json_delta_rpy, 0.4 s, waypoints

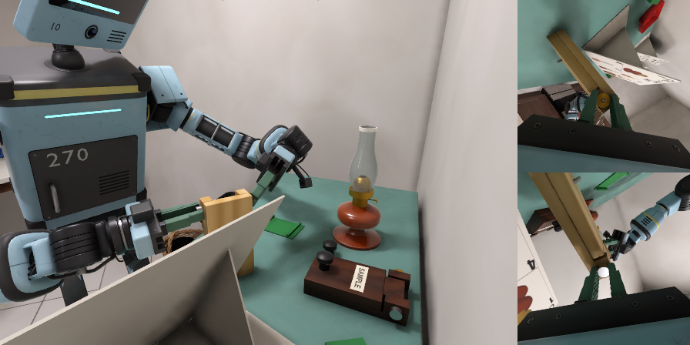R 518 68 1019, 28 96 7, -95 26 18, 18. L 554 196 1022, 20 -90 -39, 62 -19 76, 23. Base. Camera 983 -201 1283, -68 65 -33, 70 72 -1

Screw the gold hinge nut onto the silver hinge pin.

{"right": {"position": {"x": -2.8, "y": 0.0, "z": 0.0}, "rotation": {"roll": 18.0, "pitch": 45.1, "yaw": 8.8}, "grip": 0.00}, "left": {"position": {"x": 0.3, "y": 0.1, "z": -0.1}, "rotation": {"roll": -0.3, "pitch": -0.1, "yaw": 0.7}, "grip": 0.00}, "base": {"forward": 0.8, "left": -0.3, "turn_left": 0.0}}
